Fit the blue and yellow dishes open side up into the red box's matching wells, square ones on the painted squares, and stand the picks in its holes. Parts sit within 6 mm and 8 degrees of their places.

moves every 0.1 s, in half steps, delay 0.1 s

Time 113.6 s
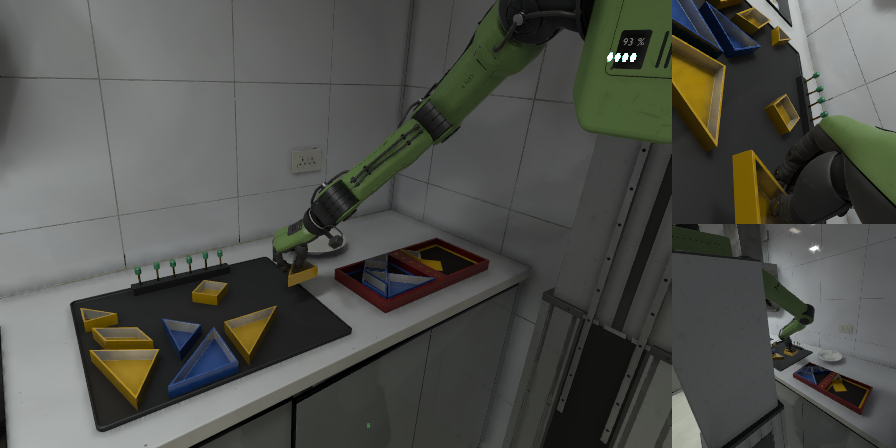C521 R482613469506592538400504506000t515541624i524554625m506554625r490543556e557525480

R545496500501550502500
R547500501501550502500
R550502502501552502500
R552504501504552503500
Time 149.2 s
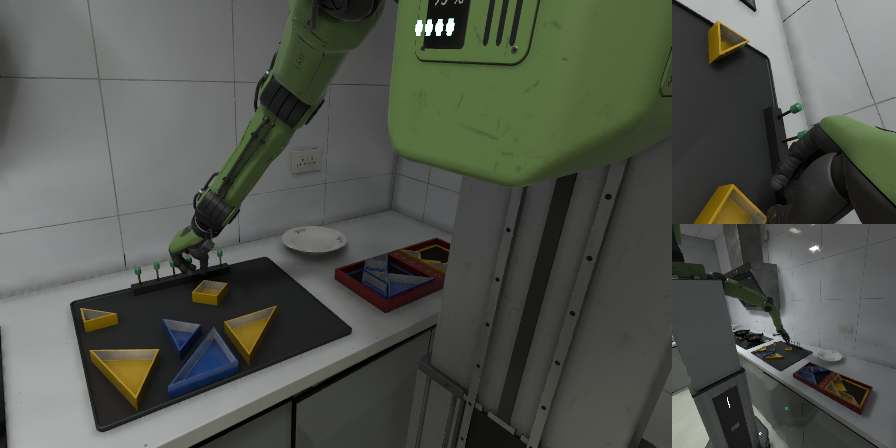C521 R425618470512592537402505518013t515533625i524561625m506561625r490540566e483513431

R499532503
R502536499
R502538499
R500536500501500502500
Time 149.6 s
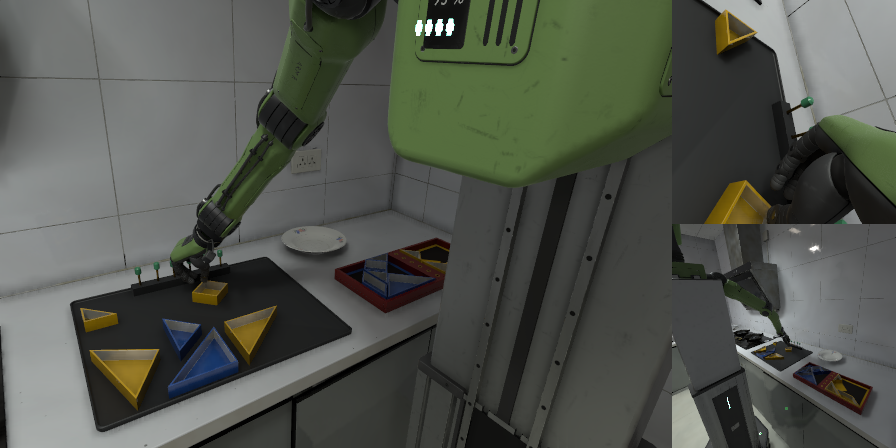C521 R425625470511592538402504518013t515533625i524561625m506561625r490540566e483523425

R500532500
R499524498
R499514498
R500506500
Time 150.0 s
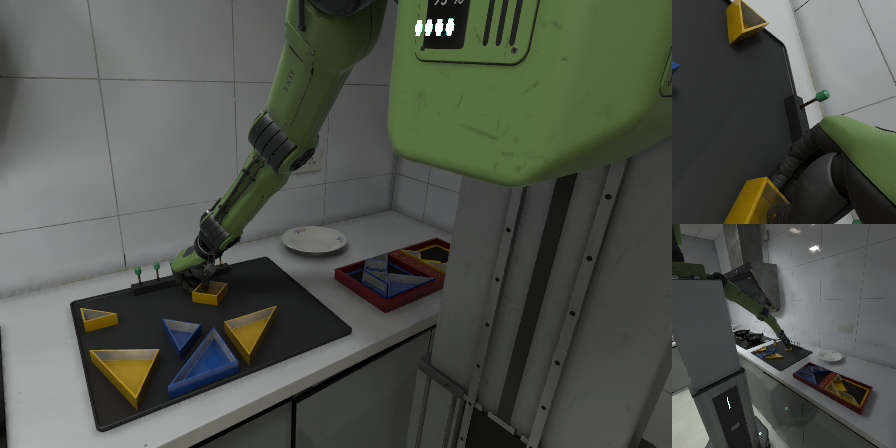C521 R425631470511592538402504518013t515533625i524561625m506561625r490540566e481530418

hold
hold
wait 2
Rt500505500i500496500m500496500
Rt500506500m500495500
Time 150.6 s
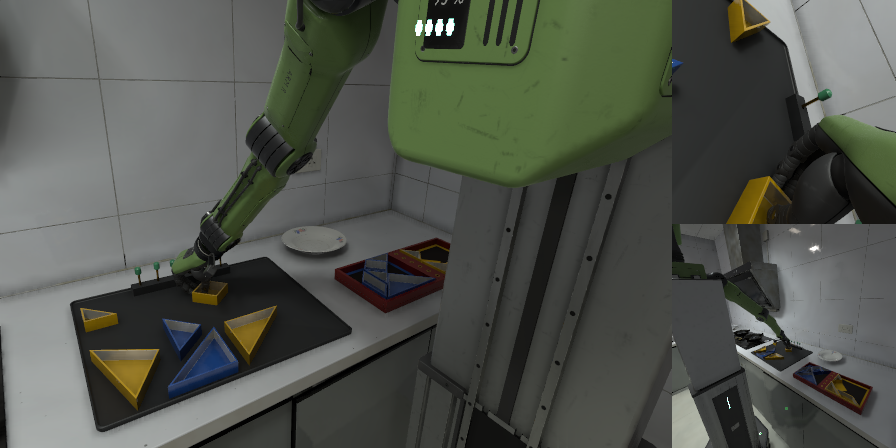C521 R425631470510592538402504518012t515533625i524560625m506560625r490540566e480530418

Rt500506500i500495500m500495500
Rt500505500i500495500m500495500
Rt500501500i500495500m500495500
Ri500495500m500497500
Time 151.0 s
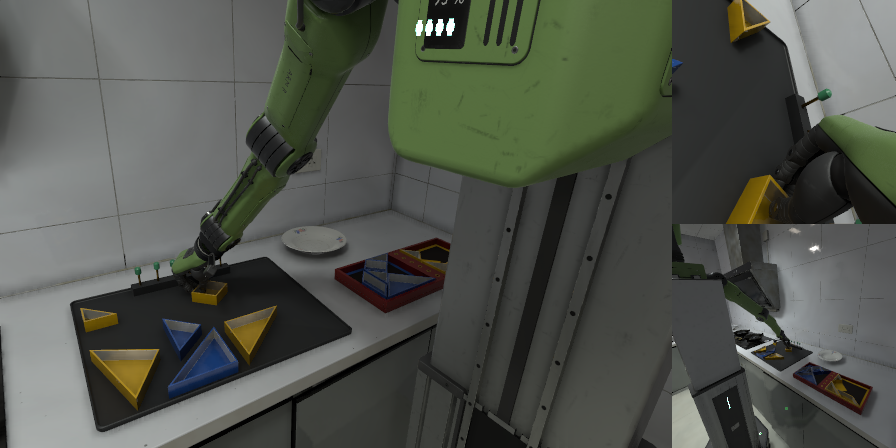C521 R425631470510592538402504518001t515538625i524555626m506554626r490540566e480530418

Rt501507498i499498499m500499499
Rt502514495i499497498m500497497r500501498
Rt502519493i498496497m500495496r500500497
Rt502516494i499494497m499494497r500500497
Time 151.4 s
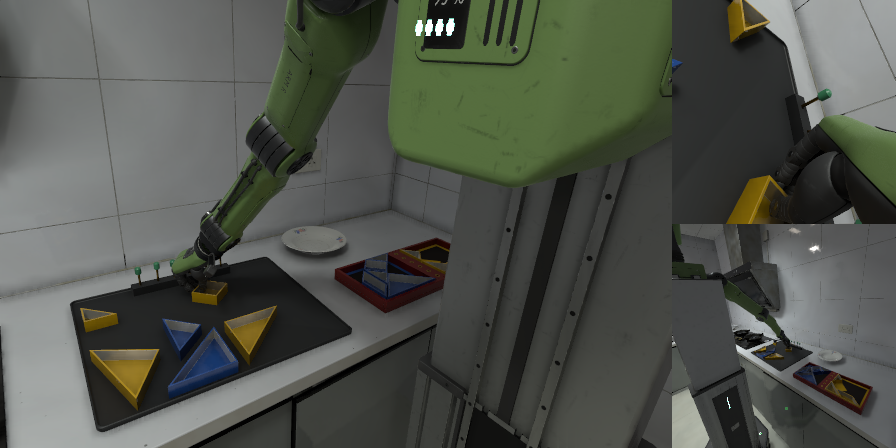C521 R425631470510592538402504518000t515541624i524554625m507554625r490541564e480530418

Rt501514495r500500497
Rr500500497
Rr500500497
hold
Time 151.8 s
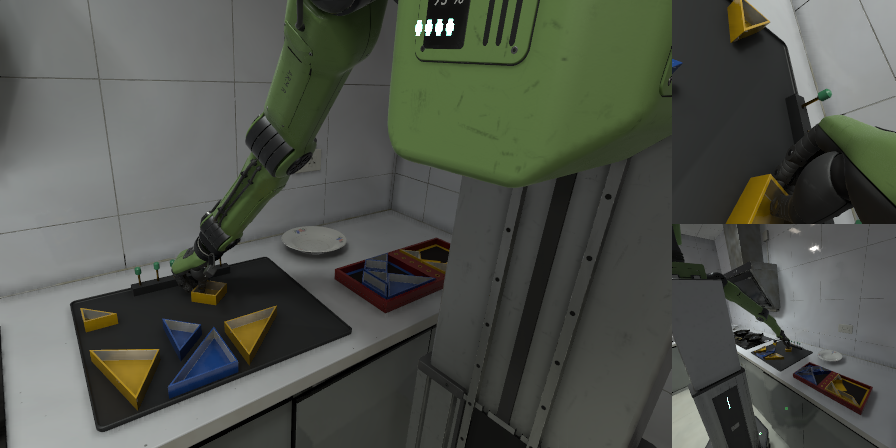C521 R425631470510592538402504518000t515541624i524554625m506554625r490540560e480530418

R500496500r500501497
R500490500
R500482500
R502474499i498493498r500501498
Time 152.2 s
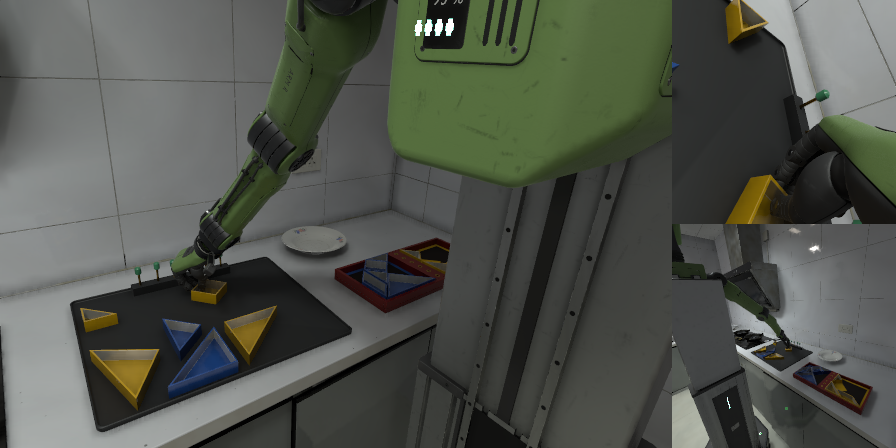C521 R425629470511592538402504518000t515541624i524554625m506554625r490541557e482528420

R502460499499500498500
R497448495
R481446476501504502500
R465450453504508504500
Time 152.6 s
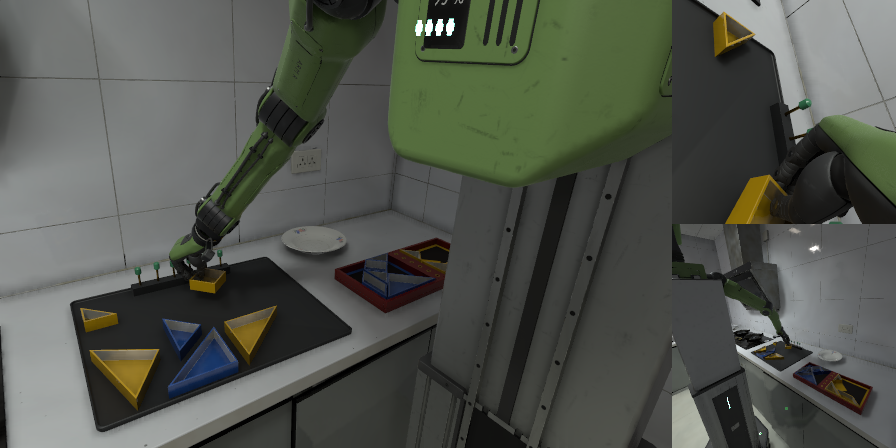C521 R423619469511592538402504519000t515540624i524554625m506554625r490542556e483516429

R454464422506514508500
R451480399510518511500
R454494387510524511500
R459498384506528508500
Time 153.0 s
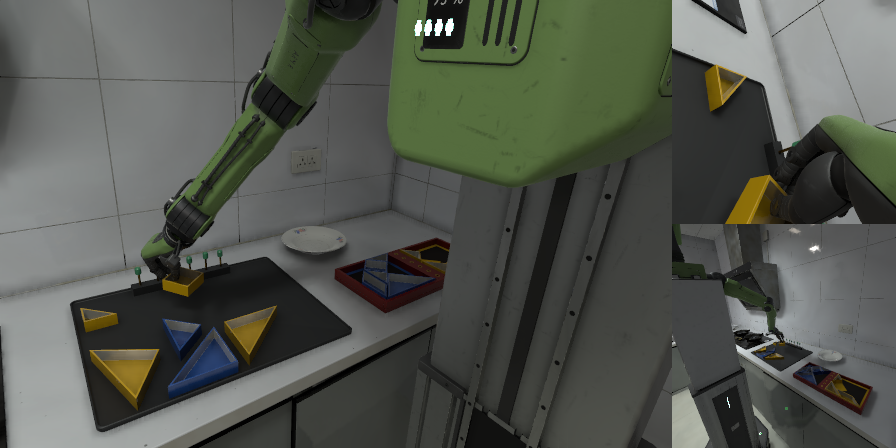C521 R413614450510590542405496532000t515540624i524554626m506554625r490542556e480515429

R464502384503532505500
R465500386499532503500
R467498394497532499500
R472494409496528497500
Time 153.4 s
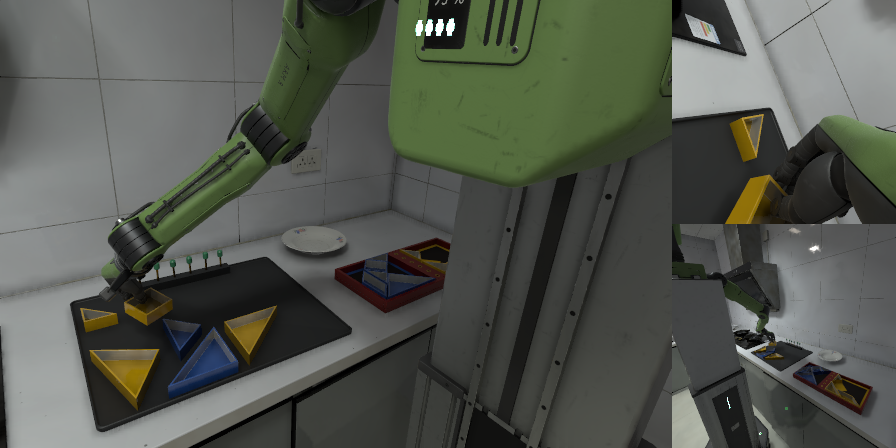C521 R406614426517590539415493552000t515540624i524554626m506554625r490542556e476529417

R477494429495524498500
R485494447495518498500
R492498471497510499500
hold
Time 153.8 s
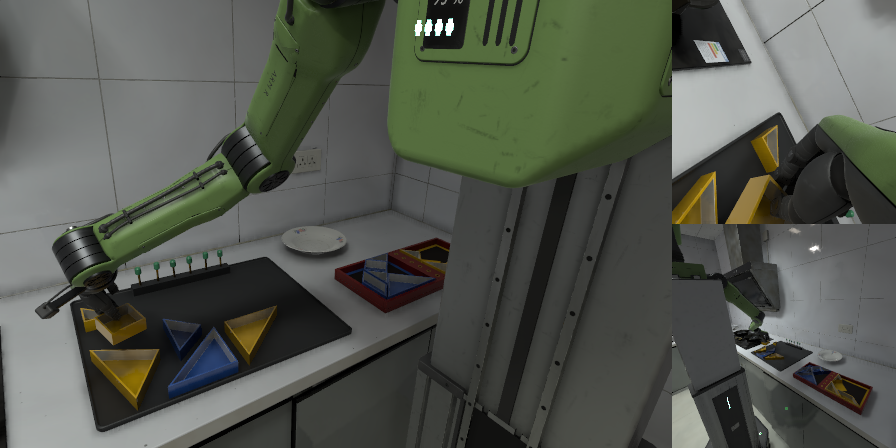C521 R403613414523591534423496563000t515540624i524554626m506554625r490542556e473535409

hold
hold
hold
hold
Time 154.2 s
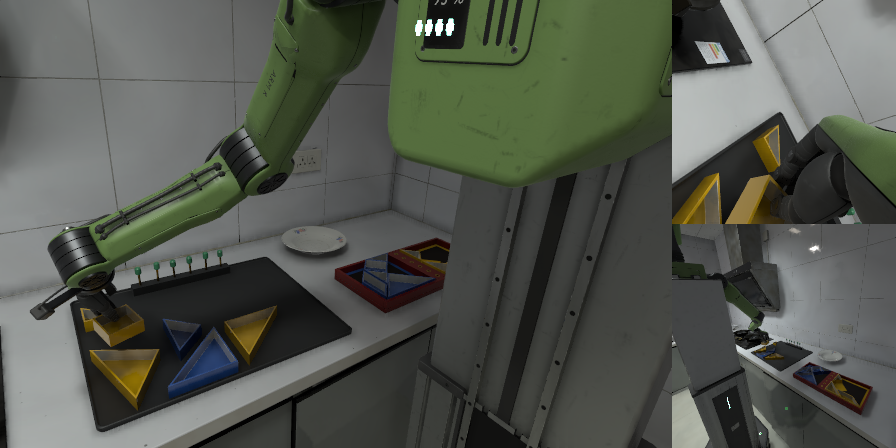C521 R403613414523591534423496563000t515540624i524554626m506554625r490542556e472535408

R502500499
hold
hold
hold
B497500500
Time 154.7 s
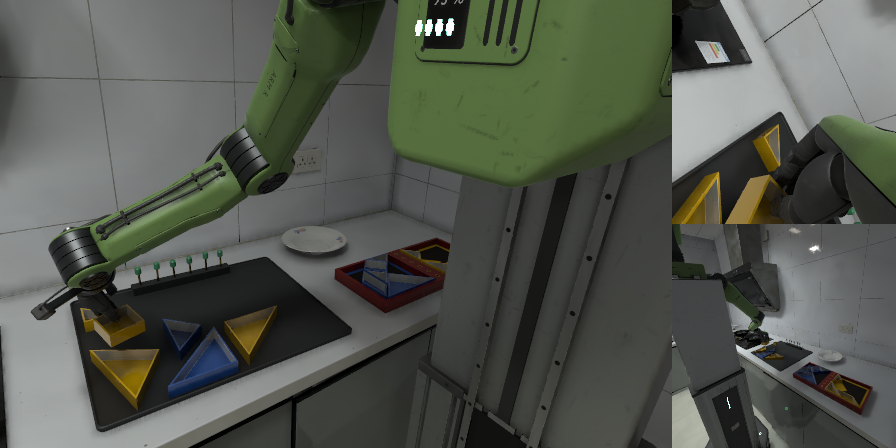C521 R403613414523591534423496563000t515540624i524554626m506554625r490542556e472535408

B487500500
B473500499
B459500497
B449500495
